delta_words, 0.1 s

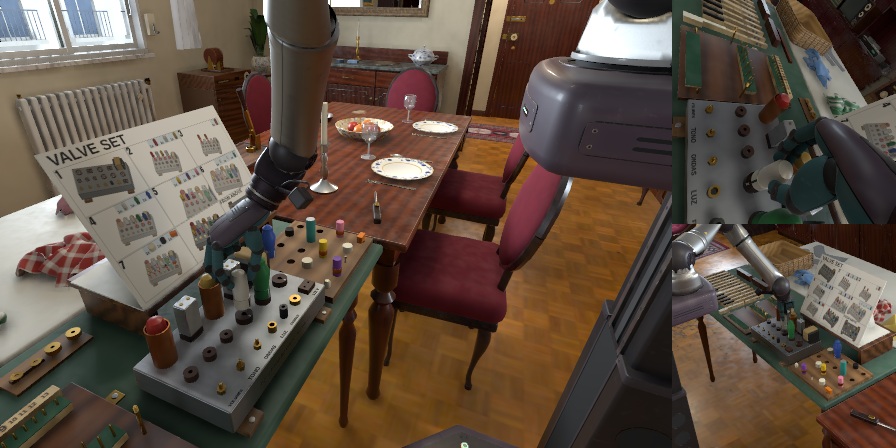R -159 398 521, 0 100 0, -89 0 -45, 22, tips 15 28 124, 24 65 126, 6 65 125, -10 43 56, -22 42 51. Base. Camera 558, 1 49 87, 100 -2 0

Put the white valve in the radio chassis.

R down 4 tipaway 0 close 15t500506499i499496499m500497499r500500500l500500500 B500500500
